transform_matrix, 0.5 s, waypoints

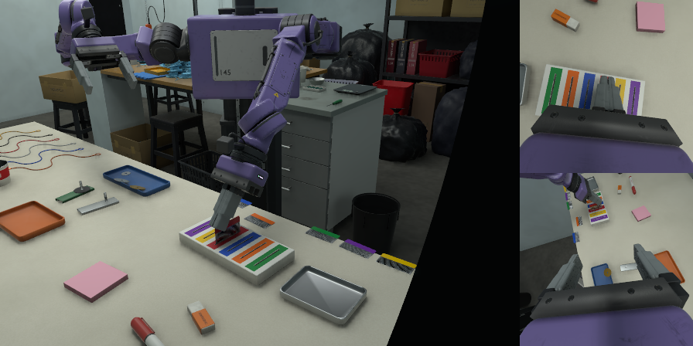R 470 -283 278, 55 49 -67, 69 -73 3, 94. L 735 -12 66, 47 -39 -79, -65 -76 0, 0. Camera 1421 99 461, -92 -4 -39, -4 100 -2
right matrix: 0.472 0.685 0.555 0.470 0.475 -0.728 0.495 -0.283 0.743 0.030 -0.669 0.278; gripper: 0.094
left matrix: 0.604 -0.647 0.466 0.735 -0.515 -0.763 -0.391 -0.012 0.608 -0.004 -0.794 0.066; gripper: 0.000

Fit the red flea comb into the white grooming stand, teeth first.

right matrix: 0.472 0.685 0.555 0.470 0.475 -0.728 0.494 -0.283 0.743 0.030 -0.669 0.278
left matrix: 0.604 -0.646 0.466 0.735 -0.515 -0.763 -0.391 -0.011 0.608 -0.004 -0.794 0.050
